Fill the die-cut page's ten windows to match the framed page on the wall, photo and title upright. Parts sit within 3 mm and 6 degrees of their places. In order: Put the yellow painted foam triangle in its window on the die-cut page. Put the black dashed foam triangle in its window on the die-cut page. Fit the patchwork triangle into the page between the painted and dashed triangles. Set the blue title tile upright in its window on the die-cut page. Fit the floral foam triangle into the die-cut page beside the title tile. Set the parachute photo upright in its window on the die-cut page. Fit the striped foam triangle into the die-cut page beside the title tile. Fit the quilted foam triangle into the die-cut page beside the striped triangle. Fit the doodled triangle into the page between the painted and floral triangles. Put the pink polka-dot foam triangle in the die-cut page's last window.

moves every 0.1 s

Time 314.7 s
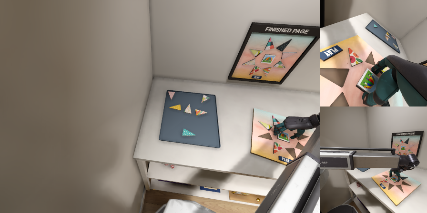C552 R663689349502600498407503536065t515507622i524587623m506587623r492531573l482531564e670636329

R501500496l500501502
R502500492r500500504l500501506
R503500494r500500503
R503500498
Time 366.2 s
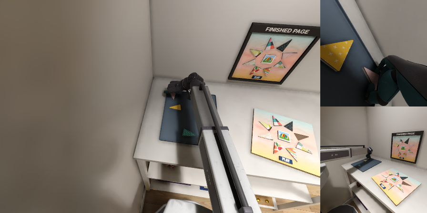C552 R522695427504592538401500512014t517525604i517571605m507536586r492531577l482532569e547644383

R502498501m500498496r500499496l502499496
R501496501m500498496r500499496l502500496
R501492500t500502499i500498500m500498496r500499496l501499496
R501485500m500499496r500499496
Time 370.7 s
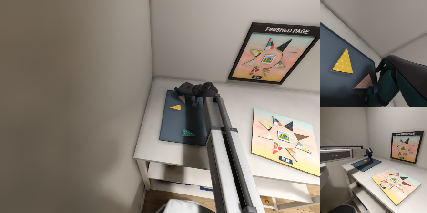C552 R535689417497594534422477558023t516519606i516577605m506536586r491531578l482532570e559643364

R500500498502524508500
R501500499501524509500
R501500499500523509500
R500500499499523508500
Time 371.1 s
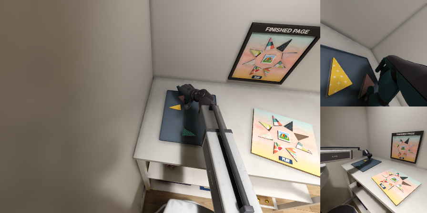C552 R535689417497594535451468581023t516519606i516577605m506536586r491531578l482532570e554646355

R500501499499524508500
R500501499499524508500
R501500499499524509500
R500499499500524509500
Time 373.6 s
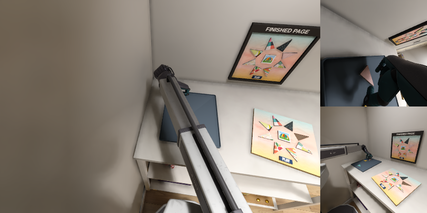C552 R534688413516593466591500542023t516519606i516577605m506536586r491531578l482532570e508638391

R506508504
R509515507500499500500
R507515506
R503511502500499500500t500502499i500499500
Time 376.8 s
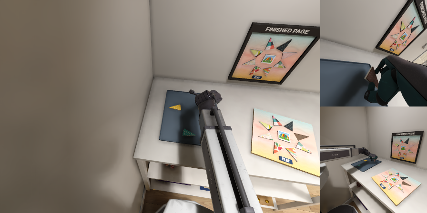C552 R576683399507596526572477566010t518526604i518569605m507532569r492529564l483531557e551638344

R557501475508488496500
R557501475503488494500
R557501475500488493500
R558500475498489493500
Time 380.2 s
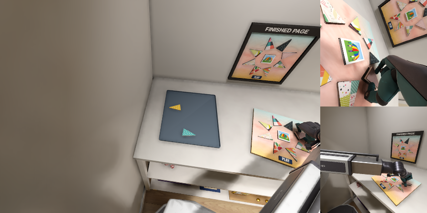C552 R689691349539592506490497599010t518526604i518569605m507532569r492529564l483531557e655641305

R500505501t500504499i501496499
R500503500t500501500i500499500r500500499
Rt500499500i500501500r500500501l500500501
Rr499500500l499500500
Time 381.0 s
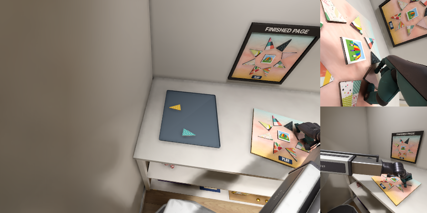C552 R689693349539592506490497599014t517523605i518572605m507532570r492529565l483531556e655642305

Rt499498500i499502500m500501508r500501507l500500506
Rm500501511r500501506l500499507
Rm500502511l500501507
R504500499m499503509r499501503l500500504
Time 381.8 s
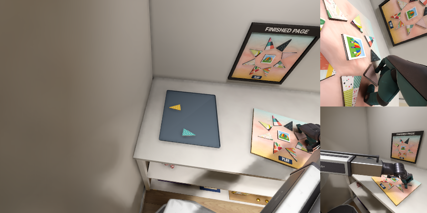C552 R690693347539592506490497599018t517522605i517574605m507536586r491531575l482531567e656642304

R497501497m500500501l500501502
Rr500500502l500501502
R500499500l500501502
R502497502l500500503
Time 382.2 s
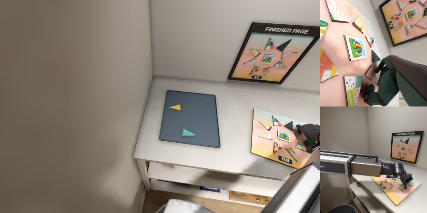C552 R689692347539592506490497599018t517522605i517574605m506536587r491531578l482532569e655642303

R503494502l500500502
R505490499
R508487496
R506491497
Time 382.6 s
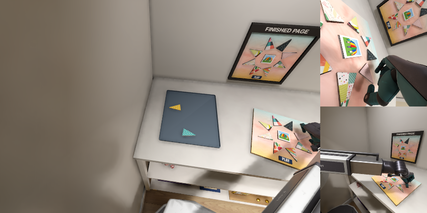C552 R692688346539592506490497599018t517522605i517574605m506536587r491531578l482532570e657639303

hold
hold
R501476500
R502450499501500501500t500499501i500501500
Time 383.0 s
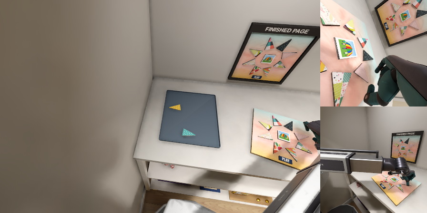C552 R692680345539592507490497599018t517522605i517574605m506536587r491531578l482532570e657635302

R506439496503499502500t500495502i500505500
R512443491504499504500t499491504i499508504
R522465483507499507500t498489508i498510509
R528488478510498508500t499488512i499511513
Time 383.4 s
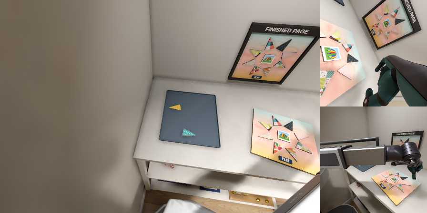C552 R698661340532594515489488599033t515512611i515584612m506536587r491531578l482532570e665617296

R520499485507498506500t499490513i499511512
Rt499490508i500510506
Rt501491504i500509501
Rt502489501i501509498
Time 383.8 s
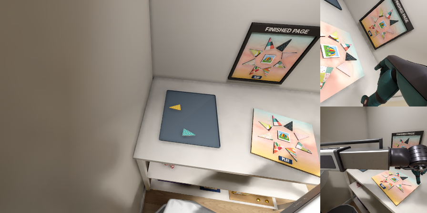C552 R701661338528594520488483598050t515501622i515595621m506536587r491531578l482532570e672619291

Rt502489501i501508498
Rt500492500
Rt498496500
hold
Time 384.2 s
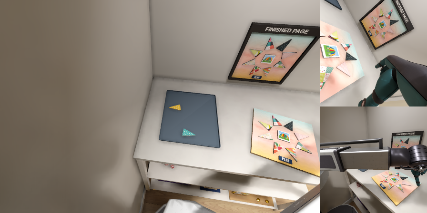C552 R701661338528594520488483598064t515490622i516603619m506536587r491531578l482532570e672619291

hold
hold
hold
hold
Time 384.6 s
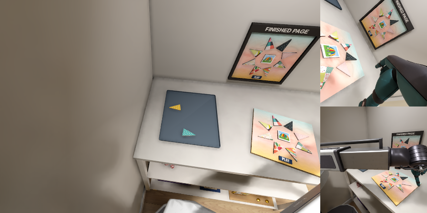C552 R701661338528594520488483598065t515490622i516603619m506536587r491531578l482532570e672619291

hold
hold
hold
hold
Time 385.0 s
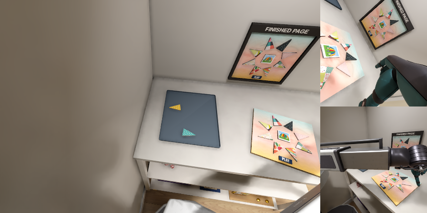C552 R701661338528594520488483598065t515490622i516603619m506536587r491531578l482532570e672619291

done
